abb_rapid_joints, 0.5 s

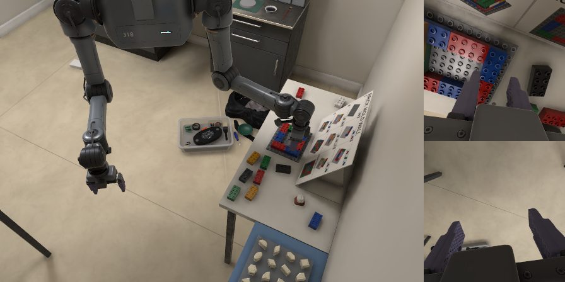R joints 7 0 -6 94 2 -101 4, 469 -206 119, 0 0 -100, 0 -100 0, 94. L joints 1 2 48 93 8 -96 10, 296 562 81, 0 0 -100, 92 -39 -1, 40. Torso joints 659. Base. Camera 1117 143 1193, -62 5 -79, 9 100 -1
T_ROB_R: MoveAbsJ [6.6,-0.3,-6.0,94.4,1.8,-101.0,4.2], vmax, fine, tool0;
T_ROB_R: g_MoveTo 94.0;
T_ROB_L: MoveAbsJ [0.6,2.4,48.3,93.4,8.3,-95.6,10.3], vmax, fine, tool0;
T_ROB_L: g_MoveTo 40.3;
Set_torso [659.4];
Set_base [0.0,0.0,0.0];

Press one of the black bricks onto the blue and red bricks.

T_ROB_R: MoveAbsJ [6.6,-0.3,-5.9,94.4,1.8,-101.0,4.2], vmax, fine, tool0;
T_ROB_L: MoveAbsJ [4.0,4.0,34.8,88.1,15.3,-94.1,24.5], vmax, fine, tool0;
Set_base [0.0,-0.2,0.0];
